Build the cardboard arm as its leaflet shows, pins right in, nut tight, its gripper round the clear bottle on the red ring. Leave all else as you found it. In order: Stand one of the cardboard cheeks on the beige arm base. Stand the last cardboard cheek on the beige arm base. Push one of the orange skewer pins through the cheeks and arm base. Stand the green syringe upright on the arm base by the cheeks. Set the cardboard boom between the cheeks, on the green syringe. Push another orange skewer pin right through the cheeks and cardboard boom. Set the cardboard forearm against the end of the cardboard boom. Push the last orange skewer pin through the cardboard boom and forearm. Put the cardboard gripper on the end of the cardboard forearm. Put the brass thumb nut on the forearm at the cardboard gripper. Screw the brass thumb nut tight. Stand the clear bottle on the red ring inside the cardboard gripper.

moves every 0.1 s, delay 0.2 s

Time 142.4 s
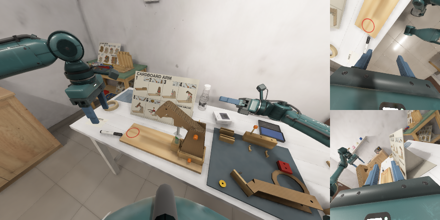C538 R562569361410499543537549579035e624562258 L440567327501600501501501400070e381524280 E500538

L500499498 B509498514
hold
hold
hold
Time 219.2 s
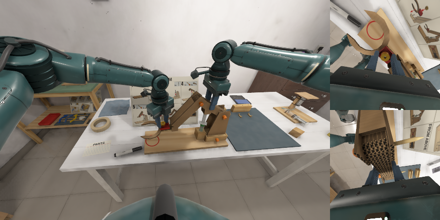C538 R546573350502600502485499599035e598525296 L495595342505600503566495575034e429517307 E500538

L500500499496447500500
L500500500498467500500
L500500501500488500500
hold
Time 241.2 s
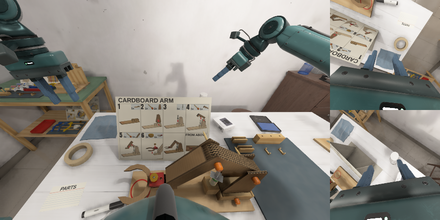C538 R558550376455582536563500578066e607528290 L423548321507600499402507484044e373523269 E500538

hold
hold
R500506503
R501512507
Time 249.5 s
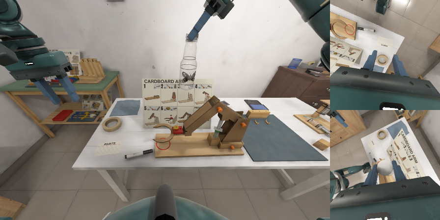C538 R518510359444582512521500598040e579508300 L423549321507600500402507484044e374523269 E500538

B474511500
B485507500
hold
hold
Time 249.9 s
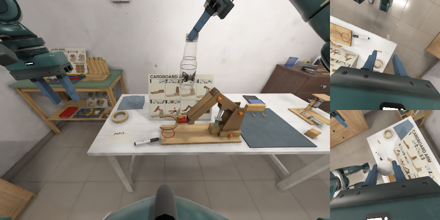C538 R518510360444582512521500598040e579508300 L423548322507600500402507484044e374523269 E500538

hold
hold
hold
hold
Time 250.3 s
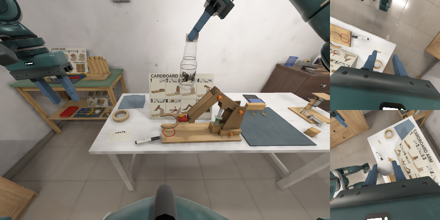C538 R518510360444582512521500598040e579508299 L423549321507600500402507484044e373523269 E500538

hold
R496508499
R491518498
R485529498
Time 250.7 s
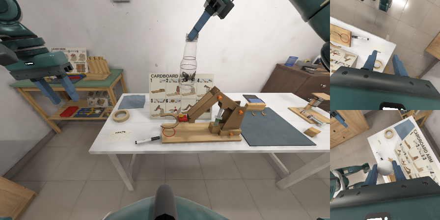C538 R518510359444582512521500598040e579508299 L423549321507600500402507484044e373523269 E500538

R481537497
R477544496499499500500
R475547496e504519506
R477544496
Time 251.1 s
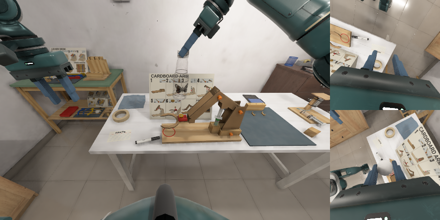C538 R511524358444582512521500598040e583514301 L423549321507600500402507484044e373523269 E500538

R481538496
R489529498
R496520499500500499500
R500510500
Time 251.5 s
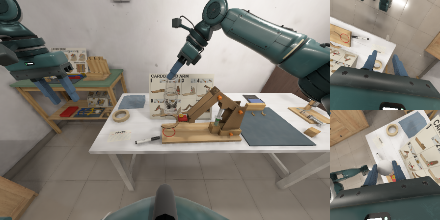C538 R501542357444582511520500598040e584523303 L423549321507600500402507484044e373523269 E500538

hold
R500500500
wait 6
R500500501
hold
hold
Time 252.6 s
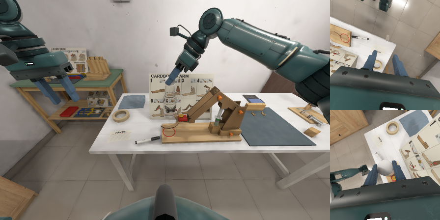C538 R501546357445583511520500598040e585525304 L423549321507600500402507484044e373523269 E500538

hold
R499507501
R499515502500500501500
R499520502
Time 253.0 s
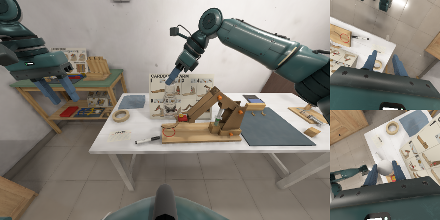C538 R501547357445582511520500598040e584525304 L423549321507600500402507484044e373523269 E500538

R499522502
R499526500
R500528500
R501530501e505510499
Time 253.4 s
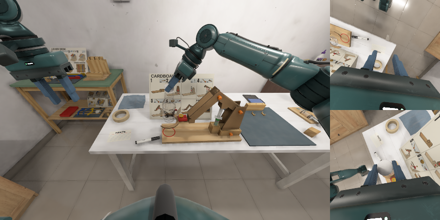C538 R500556358444582511520500598040e585530304 L423549321507600500402507484044e373523269 E500538

R501531502e503511500
R501531502
R501531502
R501525502
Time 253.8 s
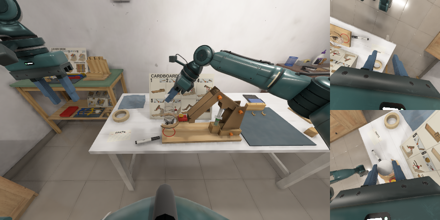C538 R500569359444582511520500598040e587535304 L423548321507600500402507484044e373523269 E500538

R500517501
R500508500
R500502500
hold
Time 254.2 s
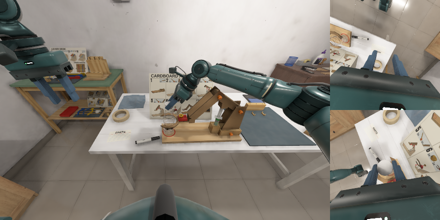C538 R500579359444582511520500598040e588541304 L423548321507600500402507484044e373523269 E500538

hold
R500501500
R500503500
R500505500
R500505500
R500505500
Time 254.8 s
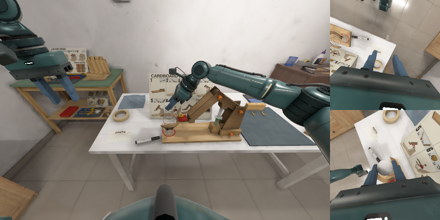C538 R500579359444582511520500598040e588541304 L423548321507600500402507484044e373523269 E500538

R500500500
hold
hold
hold
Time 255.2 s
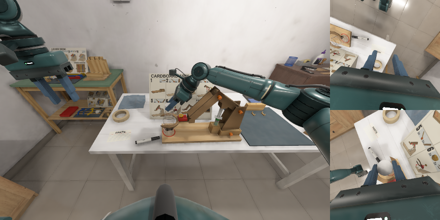C538 R500580359444582511520500598040e588542305 L423548321507600500402507484044e373523269 E500538

hold
hold
R500500500500500500524
hold
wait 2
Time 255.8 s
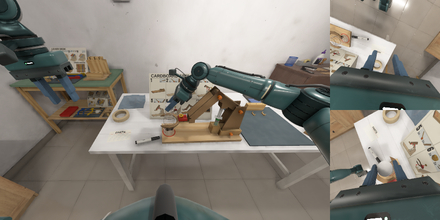C538 R500580359444582511520500598048e588542304 L423548321507600500402507484044e373523269 E500538

hold
hold
R502498500
R506492499
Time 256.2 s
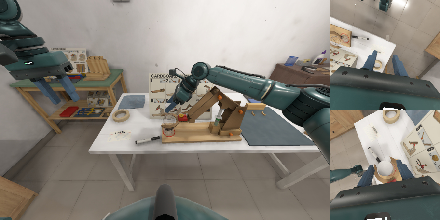C538 R500580359444582511520500598064e588542304 L423548321507600500402507484044e373523269 E500538

R510485498
R515478497
R518470496
R520464496
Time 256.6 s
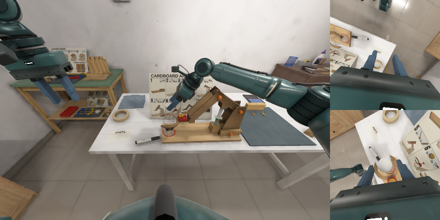C538 R504576359444582511520500598064e590541304 L423548321507600500402507484044e373523269 E500538

R519462496
R516465497
R512471498e503484496
R508480499
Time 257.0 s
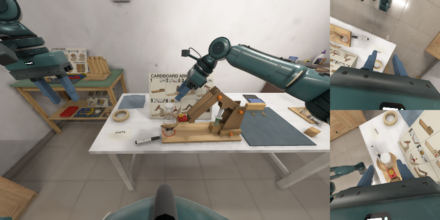C538 R512560357444582512520500598064e595535300 L423548321507600500402507484044e373523269 E500538

R505488499
hold
hold
R500500500
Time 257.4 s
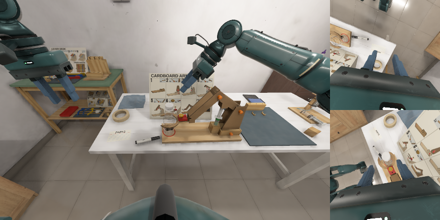C538 R516552356444582511520500598064e596530299 L423548321507600500402507484044e373523269 E500538

hold
hold
hold
hold
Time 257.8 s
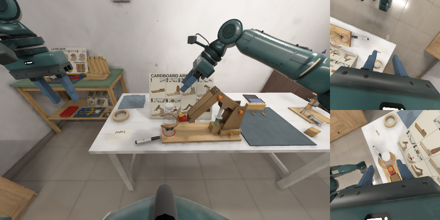C538 R516552356444582511520500598064e596530299 L423548321507600500402507484044e373523269 E500538

hold
hold
hold
hold
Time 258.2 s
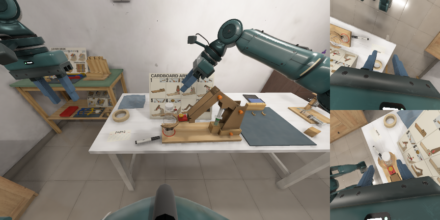C538 R516552356444582511520500598064e596530299 L423548321507600500402507484044e374523269 E500538

done
